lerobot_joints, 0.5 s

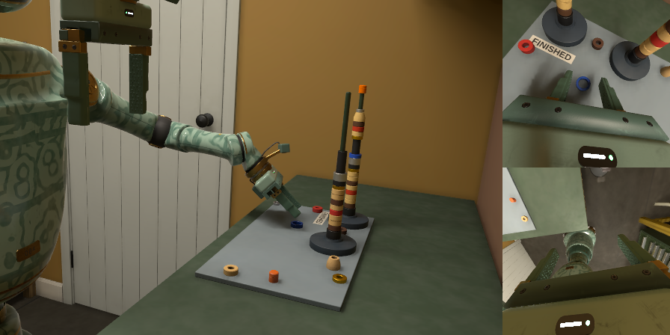R joints 140 37 -103 93 -101 126 -169, 461 -192 360, 0 0 -100, 0 -100 0, 110. L joints 34 64 -32 104 53 -65 -117, 582 438 59, 72 12 -69, 17 -99 1, 51. Torso joints 301. Base. Camera 764 -660 428, -26 94 -24, 96 28 6
{"right_j1.pos": 139.6, "right_j2.pos": 36.9, "right_j3.pos": -103.3, "right_j4.pos": 92.5, "right_j5.pos": -101.4, "right_j6.pos": 125.5, "right_j7.pos": -169.4, "right_grip.pos": 100, "left_j1.pos": 34.4, "left_j2.pos": 63.8, "left_j3.pos": -31.9, "left_j4.pos": 103.5, "left_j5.pos": 53.2, "left_j6.pos": -64.9, "left_j7.pos": -117.3, "left_grip.pos": 46, "t1.pos": 301.1, "forward.pos": 0.0, "left.pos": 0.0, "turn_left.pos": 0.0}

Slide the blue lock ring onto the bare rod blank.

{"right_j1.pos": 139.6, "right_j2.pos": 37.0, "right_j3.pos": -103.3, "right_j4.pos": 92.5, "right_j5.pos": -101.4, "right_j6.pos": 125.5, "right_j7.pos": -169.4, "right_grip.pos": 100, "left_j1.pos": 32.8, "left_j2.pos": 61.3, "left_j3.pos": -33.2, "left_j4.pos": 99.8, "left_j5.pos": 48.8, "left_j6.pos": -60.5, "left_j7.pos": -118.5, "left_grip.pos": 46, "t1.pos": 301.1, "forward.pos": -0.1, "left.pos": -0.1, "turn_left.pos": 0.0}
